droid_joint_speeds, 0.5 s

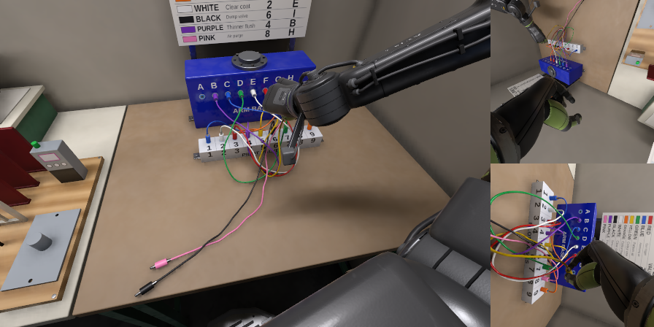R joints -24 132 15 136 38 -55 53, 459 -330 169, 35 -62 -70, 87 50 0, 1, tips 15 36 124, 17 59 126, 6 46 62, -10 43 56, -22 42 51. L joints 133 11 -121 23 -33 89 53, 634 165 483, 81 2 -59, 38 75 54, 14, tips 15 -26 124, 15 -68 126, 6 -43 74, -10 -40 66, -21 -39 60. Torso joints 389. Base. Head -26 49. Camera 93 -35 505, 59 -29 -75, -44 -90 0

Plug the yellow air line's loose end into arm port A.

[0.00, 0.00, 0.00, 0.00, 0.00, 0.00, 0.00, 1.00, 0.000, 0.000, 0.000, 0.000, 0.000, 0.000, 0.000, 0.000, 0.000, 0.000, 0.000, 0.000, 0.000, 0.000, 0.000, 0.00, 0.00, 0.00, 0.00, 0.00, 0.00, 0.00, 0.85, 0.000, 0.000, 0.000, 0.000, 0.000, 0.000, 0.000, 0.000, 0.000, 0.000, 0.000, 0.000, 0.000, 0.000, 0.000, 0.000, -0.002, -0.002, 0.344, 0.00, 0.00]
